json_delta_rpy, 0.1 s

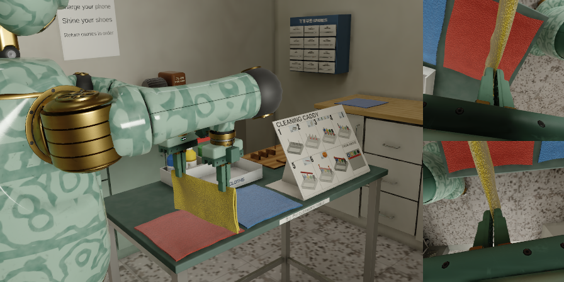R 497 -74 200, -1 0 -100, 100 1 -1, 4. L 495 101 200, 1 0 -100, -100 0 -1, 4. Base. Camera -217 -766 610, 67 69 -27, 70 -71 -5

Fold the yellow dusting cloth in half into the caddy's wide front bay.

{"right": {"grip": 0.03}, "left": {"grip": 0.03}, "base": {"forward": 0.5, "left": -16.2, "turn_left": 2.5}}
